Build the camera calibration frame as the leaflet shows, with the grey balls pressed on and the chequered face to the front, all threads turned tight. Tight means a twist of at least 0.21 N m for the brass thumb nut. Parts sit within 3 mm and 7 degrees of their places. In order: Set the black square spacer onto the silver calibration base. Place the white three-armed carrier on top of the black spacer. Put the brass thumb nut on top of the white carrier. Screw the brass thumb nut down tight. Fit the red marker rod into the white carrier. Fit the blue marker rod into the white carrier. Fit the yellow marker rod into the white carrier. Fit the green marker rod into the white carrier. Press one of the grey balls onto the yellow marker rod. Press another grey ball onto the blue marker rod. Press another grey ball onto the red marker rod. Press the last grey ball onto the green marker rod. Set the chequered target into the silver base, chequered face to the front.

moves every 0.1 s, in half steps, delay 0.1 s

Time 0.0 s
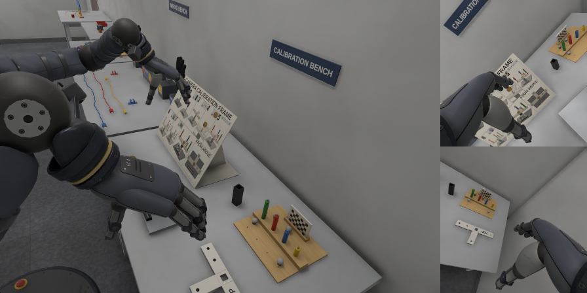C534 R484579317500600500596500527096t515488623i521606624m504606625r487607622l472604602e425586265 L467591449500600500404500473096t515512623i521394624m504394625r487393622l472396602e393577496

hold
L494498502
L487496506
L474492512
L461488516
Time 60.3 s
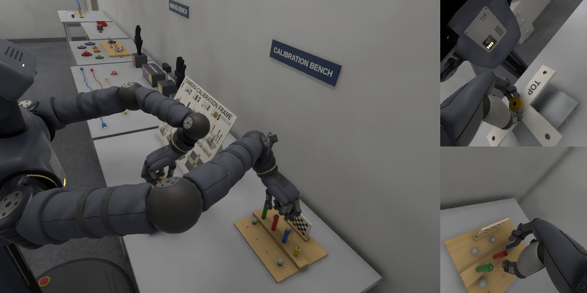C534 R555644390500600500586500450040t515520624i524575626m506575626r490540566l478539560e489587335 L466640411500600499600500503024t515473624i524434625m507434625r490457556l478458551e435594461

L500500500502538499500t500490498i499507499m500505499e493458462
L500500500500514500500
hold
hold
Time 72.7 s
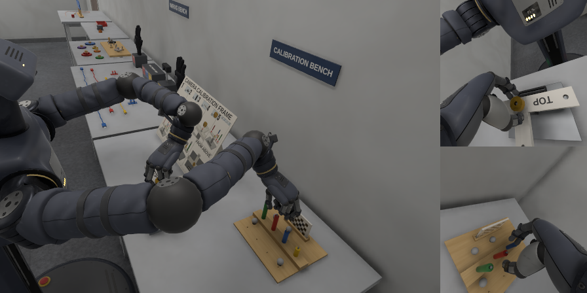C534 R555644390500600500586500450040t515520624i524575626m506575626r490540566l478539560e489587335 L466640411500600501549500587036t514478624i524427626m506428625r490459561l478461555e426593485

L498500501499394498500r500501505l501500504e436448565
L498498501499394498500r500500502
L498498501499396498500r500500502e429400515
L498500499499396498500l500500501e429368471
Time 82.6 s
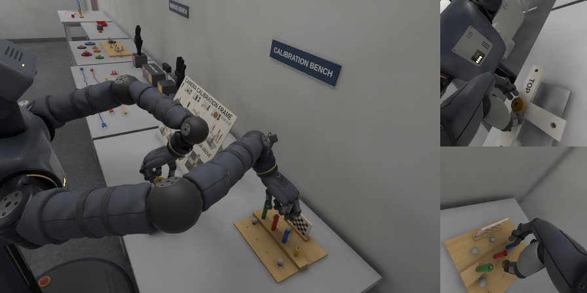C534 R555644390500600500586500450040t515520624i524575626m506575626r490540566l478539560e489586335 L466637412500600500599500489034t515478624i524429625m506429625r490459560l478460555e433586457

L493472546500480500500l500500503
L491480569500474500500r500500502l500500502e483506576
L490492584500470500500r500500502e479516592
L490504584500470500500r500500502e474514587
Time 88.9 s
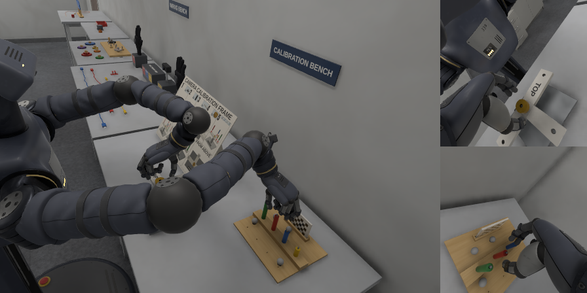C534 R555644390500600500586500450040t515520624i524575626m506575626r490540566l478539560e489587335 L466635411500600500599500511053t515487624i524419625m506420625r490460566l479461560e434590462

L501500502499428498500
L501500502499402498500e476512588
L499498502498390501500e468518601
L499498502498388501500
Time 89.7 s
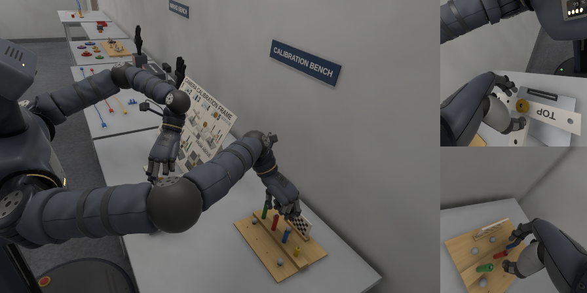C534 R555644390500600500586500450040t515520624i524575626m506575626r490540566l478539560e489587335 L466635411500600501506499600053t515487624i524419625m506420625r490460566l479461560e416584494

L500498500498392499500
L499498498499396498500e424356439
L498498499499412498500
L498498501500432500500e445398406
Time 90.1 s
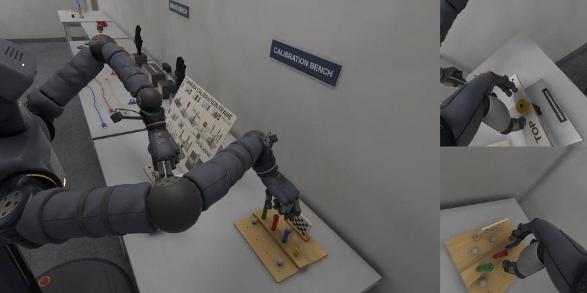C534 R555644390500600500586500450040t515520624i524575626m506575626r490540566l478539560e489587335 L466635411500600500434500575053t515487624i524419625m506420625r490460566l479461560e400556484

L501500502500460500500
L502500501500484500500
hold
hold
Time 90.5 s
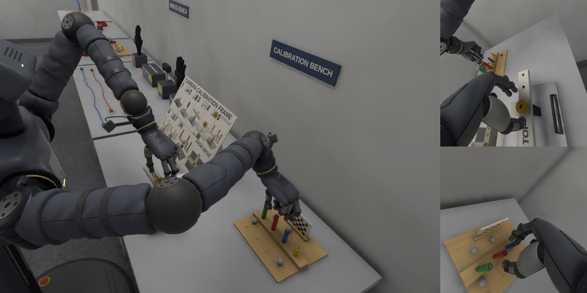C534 R555644390500600500586500450040t515520624i524575626m506575626r490540566l478539560e489587335 L466634411500600500417500556053t515487624i524419625m506420625r490460566l479461560e396549476

L498508501t500496500i500503500m500503500e506506505
L498520499t500488500i500511500m500511500e511508503
L500526500t500487500i500512500m500512500e512508498
L500526500t500489500i500512500m500512500e512506497
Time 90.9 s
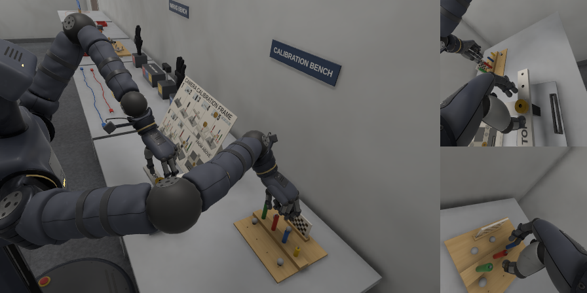C534 R555643390500600500586500450040t515520624i524575626m506575626r490540566l478539560e489587335 L466637411500600500417500556039t515480624i524426625m506427626r490460566l479461560e398550476

L500520500t500491500i500505500m500506500e510506499
L500512500t500503500i500505500m500506500e509506503
L500506500500502500500t500498499i499501500m500502499e507510510
L500504500500504500500t500491498i499504499m500504498r500499498l500500498e508514519
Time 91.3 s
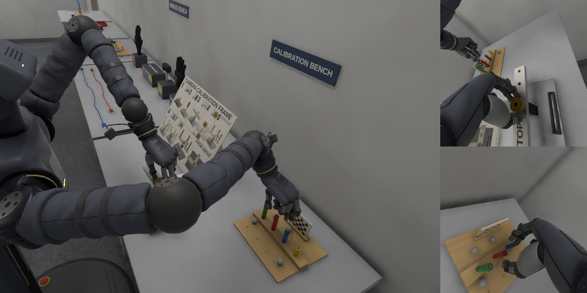C534 R555643390500600500586500450040t515520624i524575626m506575626r490540566l478539560e489587335 L466641411500600500418500557026t515476625i524435626m506435626r490460566l479461560e400552477

L501502502500506500500t501484496i499505498m500506497r500500497
L501500502500510500500t501484496i499506498r500500497l501500497
L500500500500520500500t500484495i499507498m500508497r500500497
L500500500500534500500t500485496r500500497l501499497
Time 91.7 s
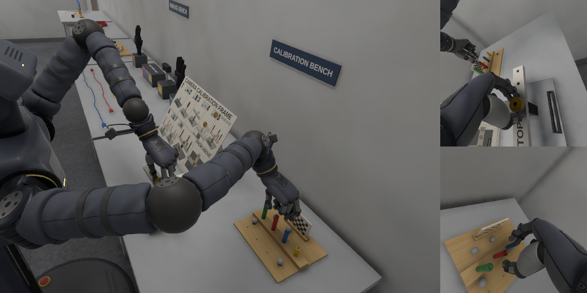C534 R555643390500600500586500450040t515520624i524575626m506575626r490540566l478539560e489587335 L466641411500600500421500562024t516474624i524435625m506435625r490460563l479461557e403557483

L500500500500558500500r500500497
L501500502500576500500t500485496r500500497l500500498e547628576
L501500502498572501500r500499497l500500498
L500500500500558500500
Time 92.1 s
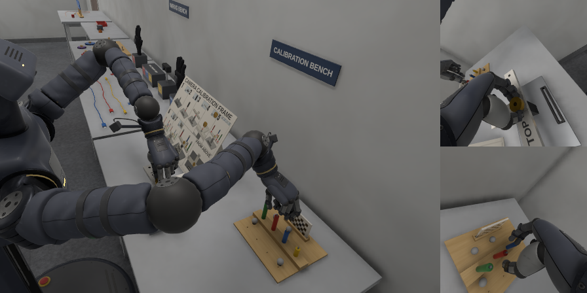C534 R555644390500600500586500450040t515520624i524575626m506575626r490540566l478539560e489587335 L466641411500600500455500589024t516473624i524435625m506435625r490460559l479460554e411580497

L500500500500544500500
L500500500500536500500t499485496r500499498l500499498
L500500500500532500500e517524495
L500500500500530500500
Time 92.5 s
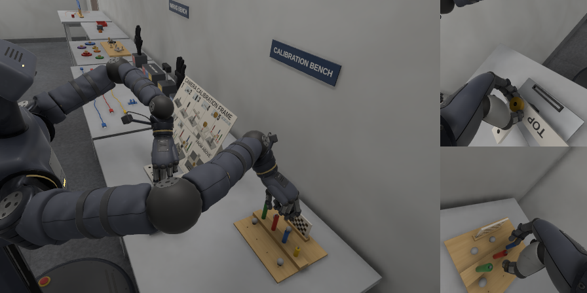C534 R555644390500600500586500450040t515520624i524575626m506575626r490540566l478539560e489587335 L466641411500600500485500599024t516474624i524435625m506435625r490459557l479460552e416590497

L500500500500530500500t498485496r499499499l500499499
L500500500500530500500
L500500500500530500500
L500500500500530500500
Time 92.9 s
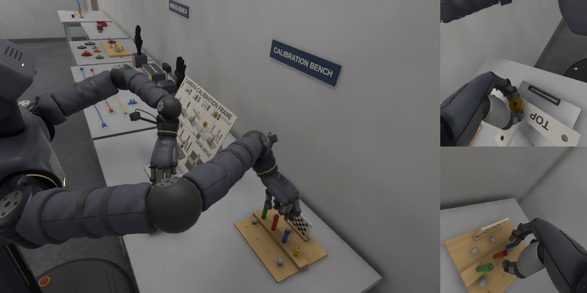C534 R555644390500600500586500450040t515520624i524575626m506575626r490540566l478539560e489587335 L466641411500600500507500600024t516473624i524435625m506435625r490458556l478458551e420594495

L500500500500530500500e516510483
L500500500500530500500
L500500500500530500500
L500500500500530500500
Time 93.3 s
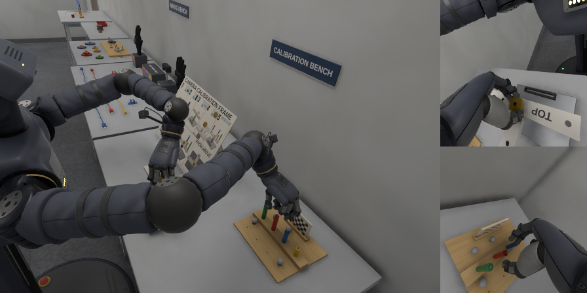C534 R555644390500600500586500450040t515520624i524575626m506575626r490540566l478539560e489587335 L466641411500600500529500596024t516474624i524435625m506435625r490458556l478458551e424597491

L500500500502530499500
L500500500502530499500
L500500500500530500500e515502475
L500500500500530500500
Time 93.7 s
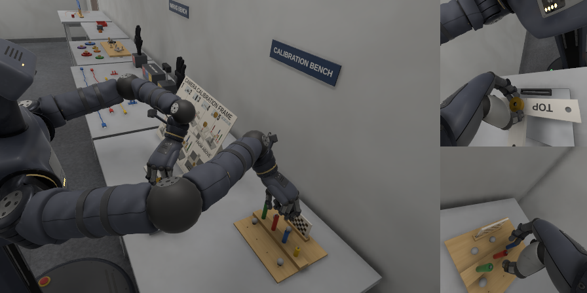C534 R555644390500600500586500450040t515520624i524575626m506575626r490540566l478539560e489587335 L466641411500600500550500587024t516474624i524435625m506435625r490458556l478458551e427599486

L500500500500532500500
L500500500500532500500
L500500500500530500500
L500502500500530500500e512492471
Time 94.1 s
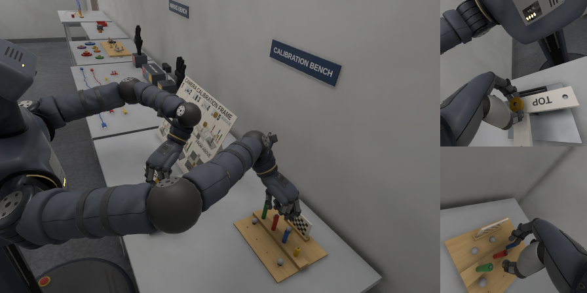C534 R555644390500600500586500450040t515520624i524575626m506575626r490540566l478539560e489587335 L466641411500600500568500573024t517474624i524435625m506435625r490458556l478458551e430600480

L500500500502530499500t496485496m500507498r500499500
L500500500502530499500
L500502500500530500500
L501500502500532500500e510498472
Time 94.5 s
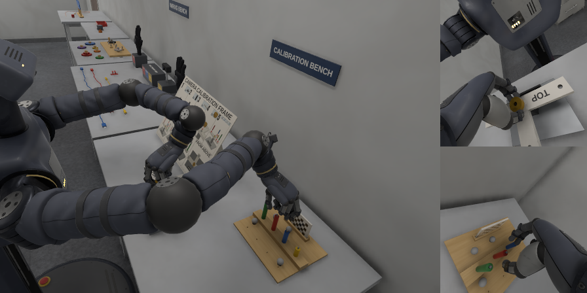C534 R555644390500600500586500450040t515520624i524575626m506575626r490540566l478539560e489587335 L466641411500600500582500557024t517474624i524435625m506436625r490457556l478458551e433600475

L501500502500532500500
L500502500500532500500t494485496
L499502502502530499500
L499500504502530499500
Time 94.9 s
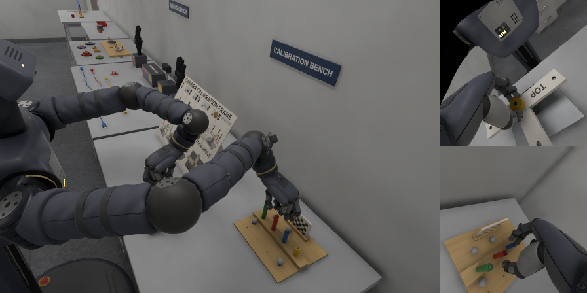C534 R555644390500600501586500450040t515520624i524575626m506575626r490540566l478539560e489587335 L466641411500600499593500537022t513473624i524434625m506437625r490457556l478458551e434600469

L499500504502522499500t499487497i499509498
hold
L499500504500502500500
hold
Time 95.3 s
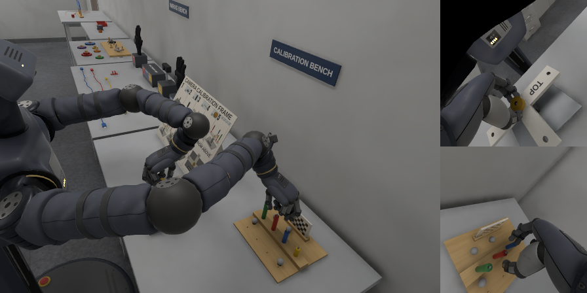C534 R555644390500600501586500450040t515520624i524575626m506575626r490540566l478539560e489587335 L466641411500600500597500525022t514473624i524434626m506437625r490457556l478458551e435600466

Lt499488497i500508498m500504499
L500498506500492500500t500495499i500504499m500502499e498492507
L500494506500482500500t500501500i500499500m500499500
L500494506502458499500t500502500i499498500m500498500
